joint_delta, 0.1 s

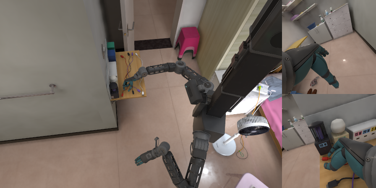R joints 78 42 -73 77 89 -40 50, 719 -127 855, 4 74 -67, 100 -6 -1, 16, tips 15 25 124, 15 68 126, 6 44 75, -10 40 66. L joints -5 73 30 139 53 -104 72, 415 422 900, 17 -1 -99, -74 -66 -12, 96, tips 15 12 123, 21 -106 124, 4 -106 125, -13 -107 122. Torso joints 112. Base. Camera 371 719 2357, 12 -48 -87, -96 -27 1

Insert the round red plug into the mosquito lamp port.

R499496500494499502498500t500500500i500501500m500500500r500500500 B500500500
